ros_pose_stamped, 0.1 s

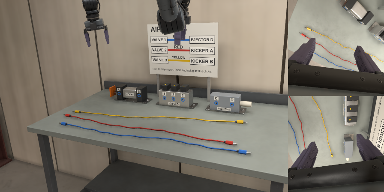R 529 20 1238, 4 10 -99, 92 39 7, 94. L 351 437 1231, 12 -1 -99, 66 -75 8, 94. Base. Camera -641 -843 1420, 68 66 -30, 68 -73 -6
right_pose: {position: {x: 0.5292, y: 0.0196, z: 1.2383}, orientation: {x: -0.551, y: -0.833, z: -0.051, w: 0.011}}
right_gripper: {position: 0.0940}
left_pose: {position: {x: 0.3506, y: 0.4368, z: 1.2311}, orientation: {x: 0.934, y: 0.353, z: 0.054, w: 0.025}}
left_gripper: {position: 0.0940}
base: {forward: 0.0000, left: 0.0000, turn_left: 0.000}

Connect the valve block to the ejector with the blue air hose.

right_pose: {position: {x: 0.5290, y: 0.0200, z: 1.2383}, orientation: {x: -0.551, y: -0.833, z: -0.052, w: 0.011}}
left_pose: {position: {x: 0.3502, y: 0.4372, z: 1.2311}, orientation: {x: 0.934, y: 0.353, z: 0.054, w: 0.023}}
base: {forward: 0.0223, left: -0.0133, turn_left: 0.084}
